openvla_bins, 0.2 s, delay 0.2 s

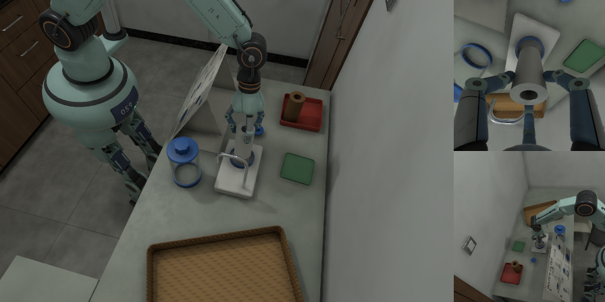R 57 -58 829, -2 75 67, 91 29 -29, 53, tips 0 -35 146, 30 16 146, -30 17 146. Base. Camera 828, 3 -56 -83

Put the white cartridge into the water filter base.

128 134 138 128 128 128 68 128 128 128 128 128 128 128 128 128 128 128 128
